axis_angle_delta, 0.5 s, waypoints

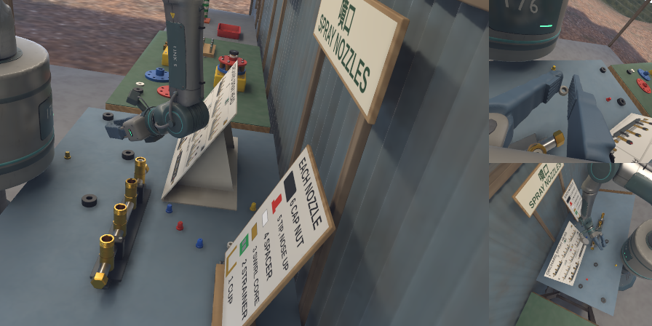R 327 -11 965, -56 70 -45, 73 67 14, 15. Base. Camera 317 -1025 1460, 29 83 -48, 96 -24 16

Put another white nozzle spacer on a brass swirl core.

position: 2.1 -10.9 2.0; rotation: 0.02 0.00 -1.00 36.4; gripper: 1.0
base: 0.0 0.0 0.0
